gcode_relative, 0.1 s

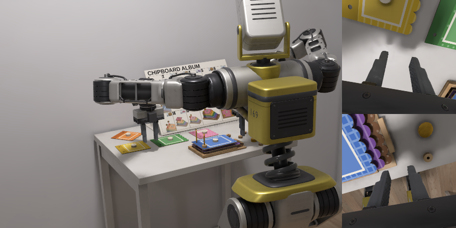R 337 -95 65, 0 1 -100, 4 -100 -1, 29. L 461 262 57, 0 0 -100, 13 -99 0, 36. Base. Camera -1177 674 653, 92 -28 -29, -31 -95 -5

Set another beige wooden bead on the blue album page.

T1 G91 G1 X0.0 Y-15.3 Z-5.3 A0.1 B0.0 C-0.3 S29.0
